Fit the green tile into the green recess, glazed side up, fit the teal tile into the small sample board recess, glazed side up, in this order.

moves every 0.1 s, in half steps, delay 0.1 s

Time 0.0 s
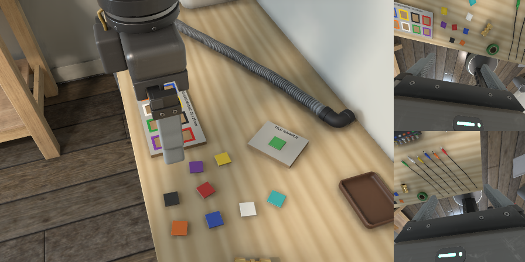C548 R542568218500600500528500404110e527477158 L485572323500600500528500404110e428477323

hold
R500504500 L500504500
R500512500e500514500 L500514500e500514500
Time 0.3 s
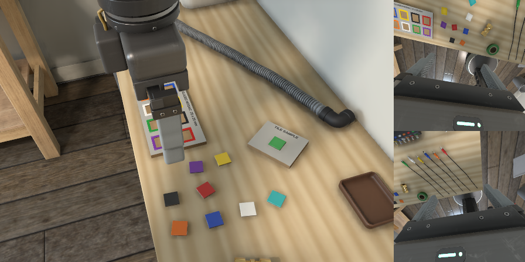C548 R542569218500600500528500404110e527477158 L485572323500600500528500404110e428477323

R500526500e500528500 L500526500e500528500
R500538500e500538500 L500538498e500538500
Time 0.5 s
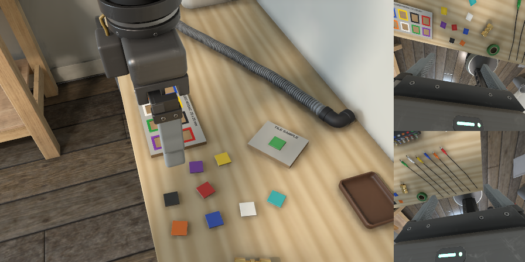C548 R542572218500600500528500404110e527480158 L485576323500600500528500404110e428480323

R500548500e502544500 L500548498e502544502
R500554498e504548500 L500552500e502548502
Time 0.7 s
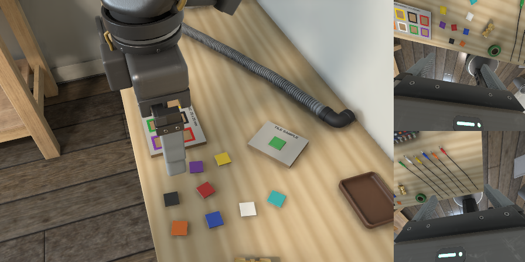C548 R542577218500600500528500404110e527485158 L485580323500600500528500404110e428485323

R500546500e502544500 L500544500e500544502
R500540500e500540500 L500540500e500540500
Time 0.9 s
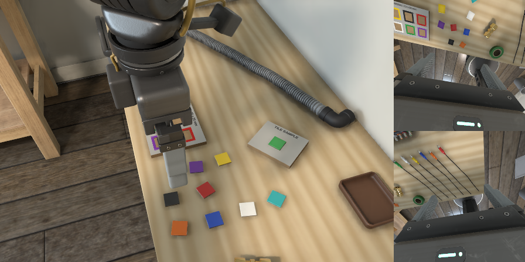C548 R542583218500600500528500404110e528490158 L486586323500600500528500404110e428490323

R500540498e500540500 L498540500e500542500
R500540498e500542500 L500540500e500542500
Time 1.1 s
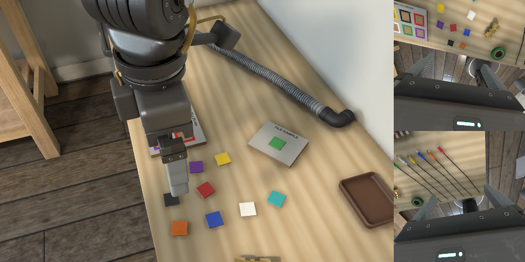C548 R542586218500600500528500404110e528494158 L485590323500600500528500404110e428494324

R500542500e500542500 L500542500e500542500
R500542500e500542500 L500542500e500542500
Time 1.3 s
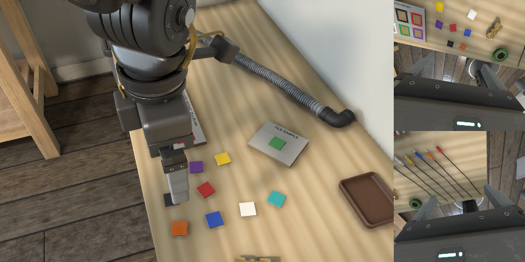C548 R542591218500600500528500404110e528499158 L485594323500600500528500404110e428498324

R500540500e500540500 L500540500e500540500
R500536500e500538500 L500536498e500538498
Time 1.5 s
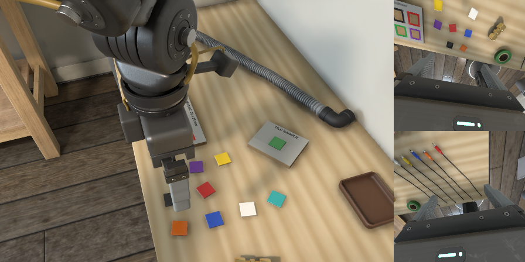C548 R542595218500600500528500404110e528503158 L486599323500600500528500404110e428503324

R500536500e498538500 L500536498e500538498
R500542498e500542500 L500542500e500542500
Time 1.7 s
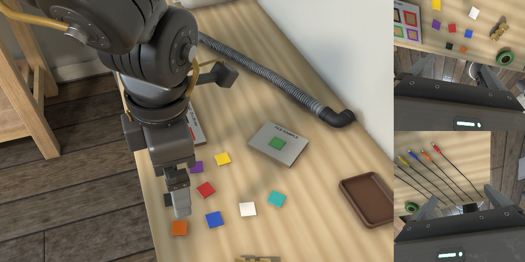C548 R542599218500600500528500404110e528507158 L485603323500600500528500404110e428507323

R500540498e500540500 L500540500e498542500
R500532500e496536498 L500530500e496536498
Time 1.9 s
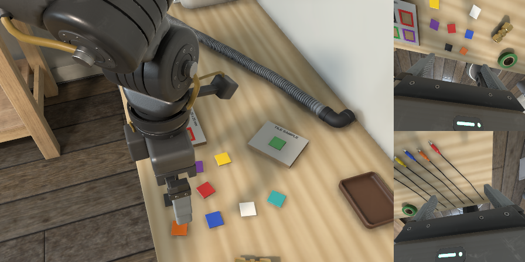C548 R542604217500600500528500404110e528512158 L486607323500600500528500404110e428511323

R500518500e496524498 L500516500e496524496
hold
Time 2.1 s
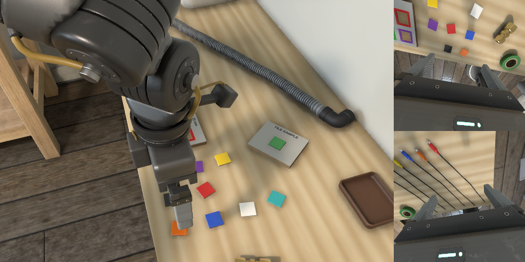C548 R542606218500600500528500404110e527515158 L486609323500600500528500404110e428514323

hold
hold
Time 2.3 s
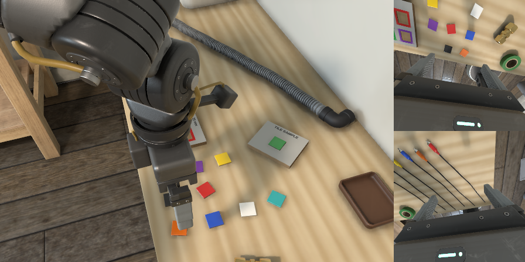C548 R542606217500600500528500404110e527515158 L486609323500600500528500404110e428514323

hold
hold
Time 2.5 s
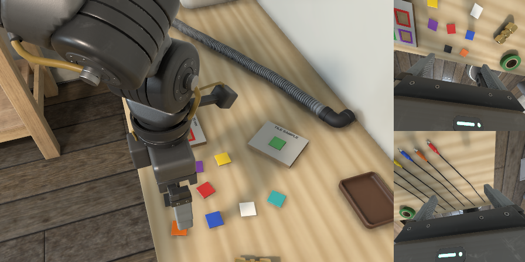C548 R542606218500600500528500404110e527515158 L486609323500600500528500404110e428514323

L519504515504488494485
L542508533509476489470
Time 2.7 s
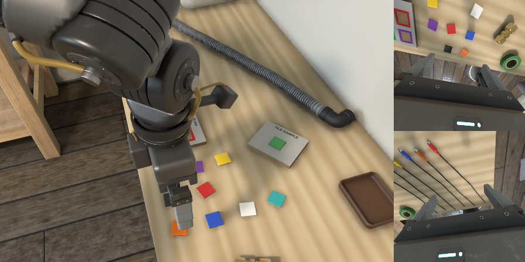C548 R542606217500600500528500404110e527515158 L487610325502600501531501405109e429515323

R500500500 L567512553509470487500
L584514568509470485471
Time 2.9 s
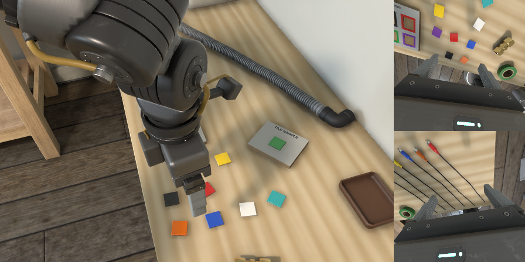C548 R542606217500600500528500404110e527515158 L493611330506600505541502409080e432516324

L593516577511470485500
L593516577511470485485
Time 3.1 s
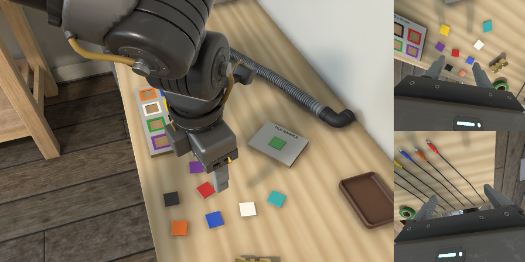C548 R542606218500600500528500404110e527515158 L503613338510599509551503414066e439518324

L593518577511470485500
L589518574511470483484
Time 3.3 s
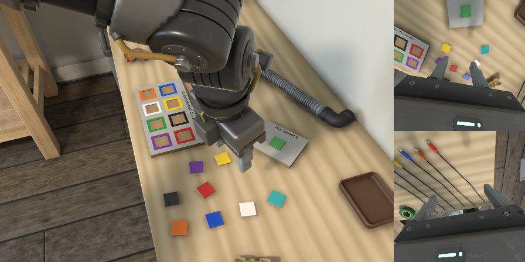C548 R542606218500600500528500404110e527515158 L516615348515598515563503422044e447521323

L585522570511470483500
L576522563511472485500
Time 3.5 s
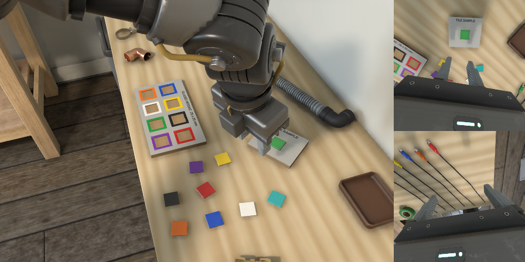C548 R542606218500600500528500404110e527515158 L524618355518596520571501430036e454525323

L561526550511476487500
L546528537509482491500
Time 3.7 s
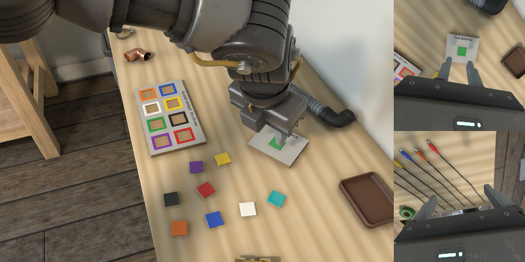C548 R542606218500600500528500404110e527515158 L530621360520595525577501436036e461529322

L525526520504490494500
L508522507
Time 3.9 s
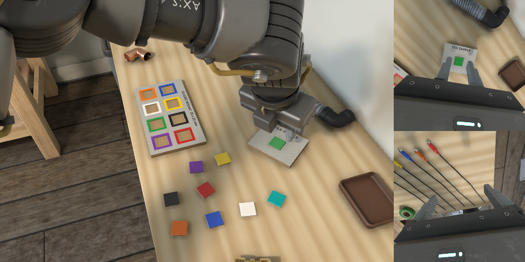C548 R542606218500600500528500404110e527515158 L532623361520594527579500438036e464532322

L500516500
L500508500
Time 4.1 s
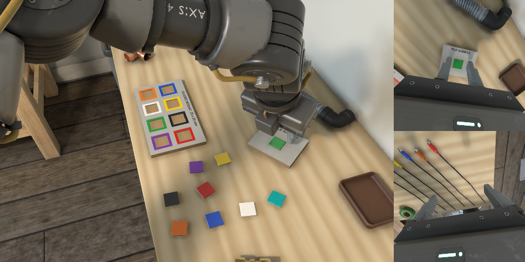C548 R542606218500600500528500404110e527515158 L532625362521594527579500438036e464533322

L500504500
hold
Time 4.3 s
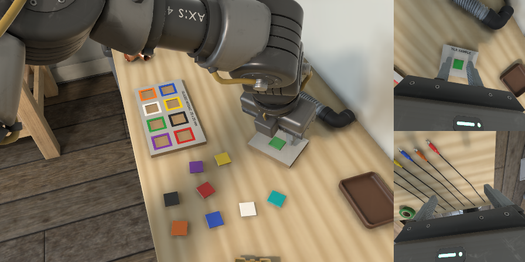C548 R542606218500600500528500404110e527515158 L532625362521594527579500438036e464533323

hold
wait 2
L500502498
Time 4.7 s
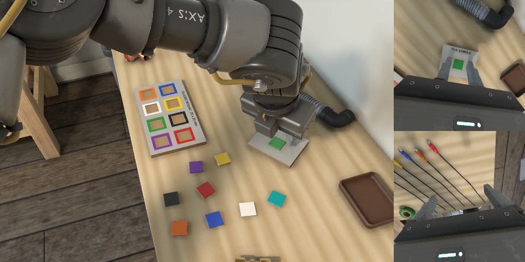C548 R542606218500600500528500404110e527515158 L532625362521594527579500438036e464533323

L500506500
L500510500
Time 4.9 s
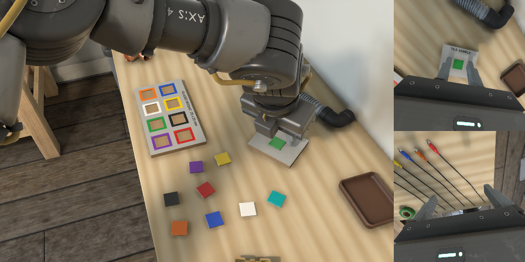C548 R542606218500600500528500404110e527515158 L532626362521594527579500438036e464534323

L500512500
L500510498
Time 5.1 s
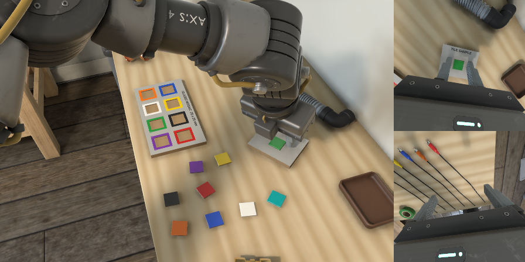C548 R542606218500600500528500404110e527515158 L532627362521594527579500438036e465534323

L500508500
L500506500
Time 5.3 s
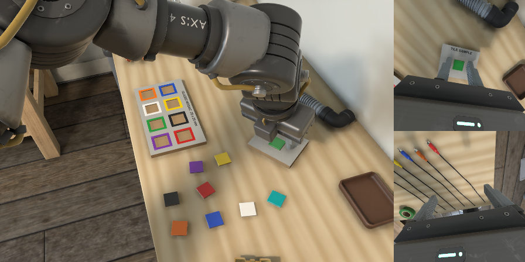C548 R542606218500600500528500404110e527515158 L532628362521594527579500438036e465535323

L500506500
L500500500
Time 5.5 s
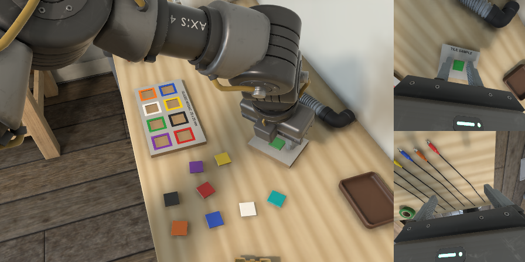C548 R542606217500600500528500404110e527515158 L532628362521594527579500438036e465535323

hold
hold
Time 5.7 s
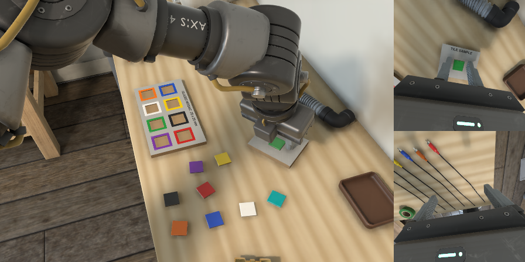C548 R542606218500600500528500404110e527515158 L532628362521594527579500438036e465535323

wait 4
L500498498500500500479
hold
